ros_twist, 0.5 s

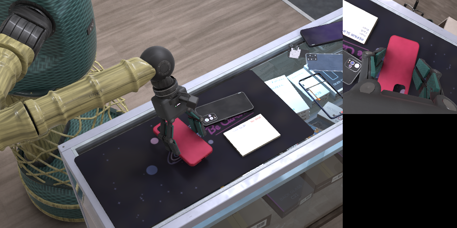R 633 -447 1008, 33 -24 -91, -58 -81 0, 78. Camera 865 -1273 2146, -19 61 -77, 97 24 -6

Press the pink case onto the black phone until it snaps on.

twist: {linear: {x: 0.088, y: 0.157, z: 0.023}, angular: {x: 0.08, y: -0.03, z: 1.21}}
gripper: {position: 0.069}
